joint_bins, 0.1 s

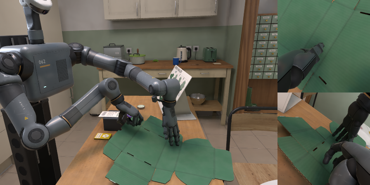R joints 28 14 -53 111 10 -93 55, 470 63 83, -13 3 -99, 97 21 -12, 33, tips 18 12 110, 27 79 110, 6 44 74, -13 40 67. L joints 67 28 -64 62 74 -90 26, 604 105 67, -63 23 -74, -70 23 67, 29, tips 58 -103 74, 33 -140 100, 6 -157 96, -22 -144 97. Torso joints 654. Base. Camera 829 -734 522, -34 89 -30, 94 35 -3

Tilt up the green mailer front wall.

135 128 132 125 139 124 128 47 128 128 128 128 128 128 128 128 128 128 128 128 128 128 128 128 128 128 128 37 128 128 128 128 128 128 128 128 128 128 128 128 128 128 128 128
